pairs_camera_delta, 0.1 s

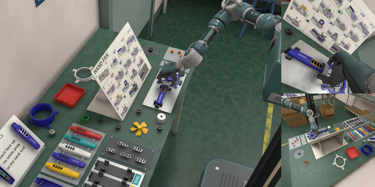R 133 -56 1685, -5 70 71, -92 -31 24, 29, tips 15 17 124, 15 77 126, 6 44 74, -10 40 66, -21 39 59. Base. Camera 1963, 5 -69 -72

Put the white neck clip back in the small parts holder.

position x=+0 y=+4 z=+4 grip=-1 thumb thumb_x=+0 thumb_y=+0 thumb_z=+0 index index_x=+0 index_y=+0 index_z=+0 middle middle_x=+0 middle_y=+0 middle_z=+0 ring ring_x=+0 ring_y=+1 ring_z=+0 little little_x=+0 little_y=+1 little_z=-1
